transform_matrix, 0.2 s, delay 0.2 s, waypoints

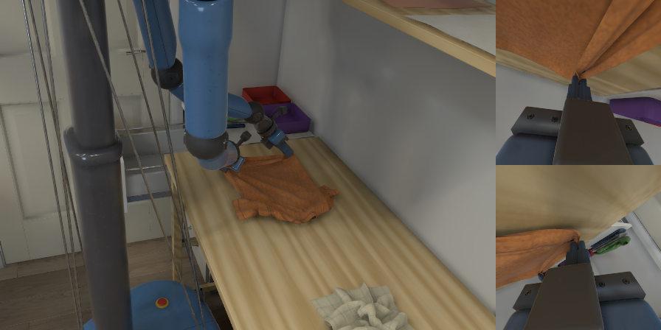R 339 173 817, 38 69 -62, -68 66 32, 3. L 564 164 820, 65 -8 -75, -3 99 -13, 3. Base. Camera -272 -1072 1665, 41 75 -52, 89 -44 7
right matrix: -0.632 -0.677 0.377 0.339 -0.300 0.663 0.686 0.173 -0.714 0.321 -0.622 0.817; gripper: 0.003
left matrix: -0.756 -0.033 0.653 0.564 -0.111 0.991 -0.079 0.164 -0.645 -0.133 -0.753 0.820; gripper: 0.003
base: 0.000 0.000 0.000

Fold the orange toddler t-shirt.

right matrix: -0.633 -0.676 0.376 0.339 -0.300 0.662 0.686 0.173 -0.714 0.322 -0.622 0.817; gripper: 0.006
left matrix: -0.757 -0.033 0.653 0.564 -0.111 0.991 -0.078 0.165 -0.644 -0.132 -0.753 0.818; gripper: 0.000
